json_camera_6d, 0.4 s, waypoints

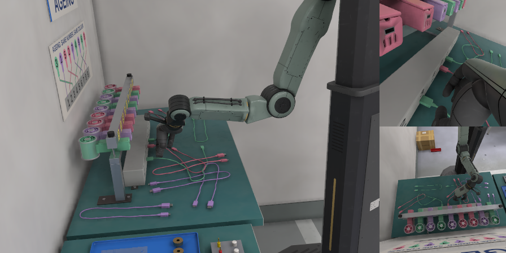R -119 104 1553, -24 92 30, -9 -33 94, 11, tips 22 35 129, 23 78 130, 8 52 89, -13 49 80. Base. Camera 713, -7 -92 -38
{"arm": {"position": [-0.119, 0.104, 1.553], "rotation": [-0.967, -0.195, -0.162, -0.090, -0.333, 0.939], "gripper": 0.011, "thumb": [0.022, 0.035, 0.129], "index": [0.023, 0.078, 0.130], "middle": [0.008, 0.052, 0.089], "ring": [-0.013, 0.049, 0.080]}, "base": [0.000, 0.000, 0.000]}

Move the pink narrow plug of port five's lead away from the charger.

{"arm": {"position": [-0.106, 0.085, 1.560], "rotation": [-0.928, -0.037, -0.372, -0.344, -0.303, 0.889], "gripper": 0.011, "thumb": [0.022, 0.035, 0.130], "index": [0.023, 0.077, 0.130], "middle": [0.007, 0.052, 0.089], "ring": [-0.013, 0.049, 0.080]}, "base": [0.000, 0.000, 0.000]}
